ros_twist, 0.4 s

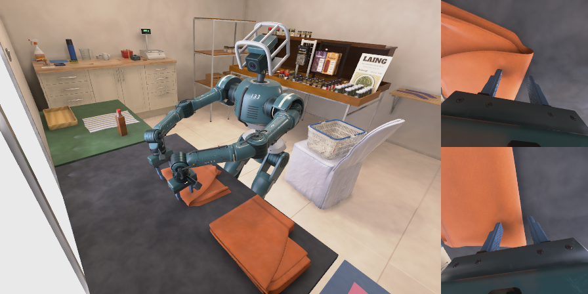R 576 -42 829, -16 17 -97, 99 1 -16, 52. L 580 131 830, -18 -17 -97, 98 0 -18, 52. Base. Camera 927 753 1487, -56 -65 -51, -78 63 5

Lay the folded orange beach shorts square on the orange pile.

right_twist: {linear: {x: 0.003, y: 0.002, z: 0.002}, angular: {x: 0.00, y: 0.00, z: 0.00}}
right_gripper: {position: 0.052}
left_twist: {linear: {x: 0.000, y: 0.000, z: 0.000}, angular: {x: 0.00, y: 0.00, z: 0.00}}
left_gripper: {position: 0.052}
cmd_vel: {linear: {x: 0.000, y: 0.000}, angular: {z: 0.000}}
